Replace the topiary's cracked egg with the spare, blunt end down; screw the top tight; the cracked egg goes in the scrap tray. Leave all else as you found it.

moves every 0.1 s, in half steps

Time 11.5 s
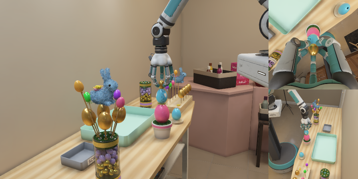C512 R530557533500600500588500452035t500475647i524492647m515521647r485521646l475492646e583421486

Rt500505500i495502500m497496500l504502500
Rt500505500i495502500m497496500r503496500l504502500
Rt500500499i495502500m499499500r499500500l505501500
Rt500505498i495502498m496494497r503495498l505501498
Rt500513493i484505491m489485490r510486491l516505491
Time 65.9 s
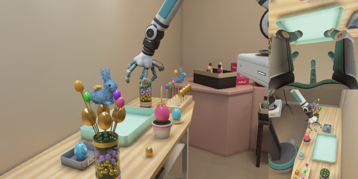C512 R504553545467591525406466500104t500440647i557482647m535549647r465548646l443482647e578423485

R587460550505518503500
R588462548504518505500
R591462545503520504500
R593462542504520502500
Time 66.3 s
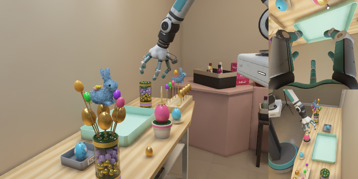C512 R521545554468589532408463511104t500440647i557482647m535549647r465548646l443482647e590416483

R594464540504520502500
R595468538504520502500
R598478537504522502500
R598492537505522503500
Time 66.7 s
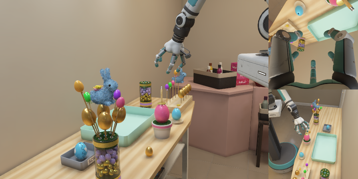C512 R542539563472588539411461524104t500440647i557482647m535549647r465548646l443482647e601412480

R594520536507520504500
R584546533507518504500
R564574524506514501500
R543592518506510501500
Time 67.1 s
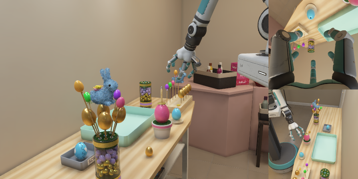C512 R559548570476585546416458534104t500440647i557482647m535549647r465548646l443482647e603414486

R527604509505506503500
R514606503505504503500
R506606501505502503500
R503604499505500503500
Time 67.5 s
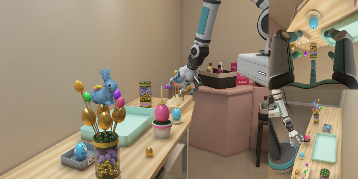C512 R563572571475583550418455535104t500440647i557482647m535549647r465548646l443482647e596426504

R502598496
R501588498504500500500
R502566496
R502542496502500501500
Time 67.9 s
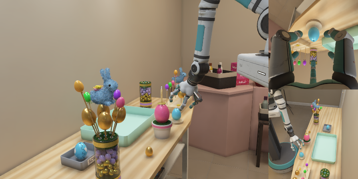C512 R563592571475581552418453533104t500440647i557482647m535549647r465548646l443482647e589441516

R501520498
R501508498
hold
hold
hold
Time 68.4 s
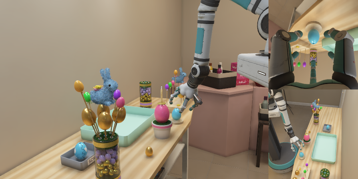C512 R563594571475581553418453533104t500440647i557482647m535549647r465548646l443482647e588444518

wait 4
R499498497
hold
hold
hold
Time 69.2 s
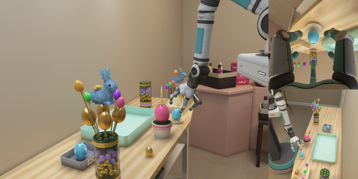C512 R562594571475581553418453533104t500440647i557482647m535549647r465548646l443482647e588444518

R497514505502500501500t500504500i497501500m498497500r502497500l503501500
R493532514t500505500i495501500m497496500r503496500l505501500
R488548523t500505500
R486556527t500505500i495502500m497496500r503496500l505501500
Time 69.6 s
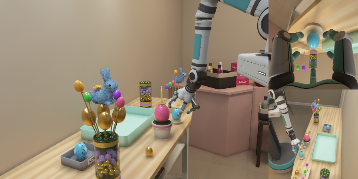C512 R560603575474581553419452533095t500445647i553483647m533545647r467545646l447483647e586451522

R488552523t500505500i495502500m497496500r503496500l505502500
R491540518502498501500t500505500i495502500m497496500r503496500l505502500
R493528514t500505500i495502500m497496500r503496500l505502500
R495520509500500500500t500505500i495501500m497496500r503496500l505502500
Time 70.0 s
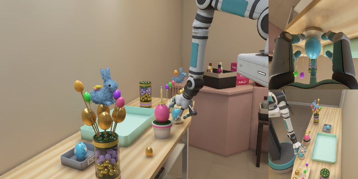C512 R558611580474580553418452532084t500451647i547485647m530541647r470541646l453485647e584461526

R498510504t500505500i495501500m497496500r503496500l505502500
Rt500505500i495501500m497496500r503496500l505502500
Rt500505500i495502500m497496500r503496500l505502500
Rt500505500i495502500m497496500r503496500l506502500
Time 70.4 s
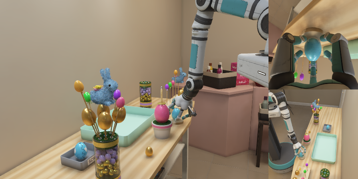C512 R558612580474581553418452532072t500457647i542486647m526536647r474536647l459487647e584463526

Rt500505500i495502500m497496500r503496500l506502500
Rt500505500i495502500m497496500r503496500l506502500
Rt500505500i495502500m497496500r503496500l506502500
Rt500505500i495502500m497496500r503496500l506502500
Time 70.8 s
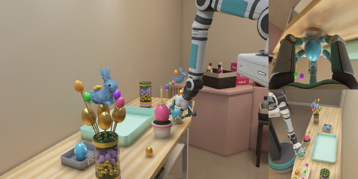C512 R558612580474581553418452532060t500463647i536488647m523532647r477532646l465489647e584463526

Rt500505500i495502500m497496500r503496500l506502500
Rt500505500i495501500m497496500r503496500l506502500
Rt500501500i495501500m497496500r501500500l503501500
Rt500499500i500500499m497496500l501500499
Rt500505498i494502498m497495498r504494498l508502497
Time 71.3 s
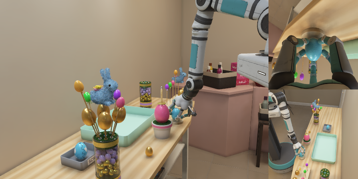C512 R558612580474581553418452532055t500466647i533489647m520528647r478531647l468490648e584462526

Rt500510497i489504496m494491496r507489496l514504495
R501496498t500513495i483505493m490487493r510485494l518506492
R501482498
R501466498r509487494
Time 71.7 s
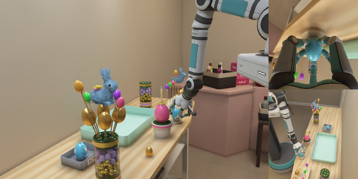C512 R558611580474581553418452533051t500468646i532490646m520527646r479529646l470490647e584461526

R501444498
R501426498
R501408498
R501400498
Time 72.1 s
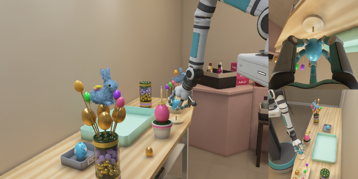C512 R558599580474581553418452533051t500468646i532490646m520527646r480529646l470490647e587448520

R502396496
R501396494
R495398488500498500500
R489400478500496500500
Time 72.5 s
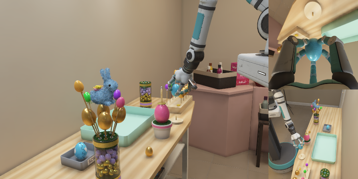C512 R557573579474581553418452532051t500468646i532490646m520527646r480529646l470490647e593430507

R482406466500492500500
R475414453500490500500
R468426440500488500500
R461440428500486500500
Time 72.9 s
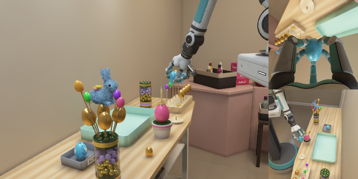C512 R553556571471581552416452527051t500468646i532490646m520527646r480529646l470490647e598417491

R456456421500482500500
R454468415499480502500
R453480412499478502500
R452488414500478500500
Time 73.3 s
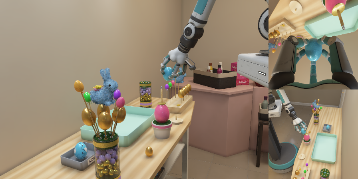C512 R541547550463581546413452514051t500468646i532490646m520527646r480529646l470490647e600411478

R454492420500480500500i485505494r510487494l516507493
R459494427499482502500
R470494446499486502500
R482498466500490500500
